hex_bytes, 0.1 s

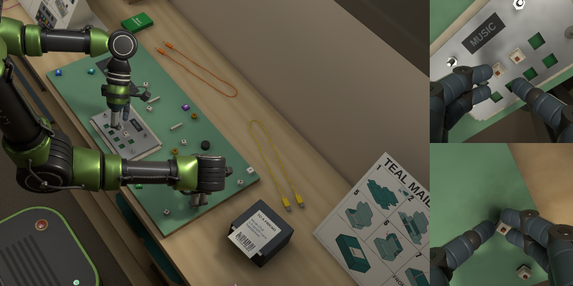R 68 1170 683, 0 100 0, 23 0 -97, 7, tips 0 -15 145, 12 8 146, -12 11 147. L -148 1139 897, 0 100 0, -13 0 -99, 19, tips 0 19 145, 12 -17 147, -12 -17 147. Base. Camera 1215, 8 80 59, 99 -10 0

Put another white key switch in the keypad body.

8037FF7E6800800800FFF80080E7F98007F2804800800800800800800800800800DA6800800800800800800800800800800800800
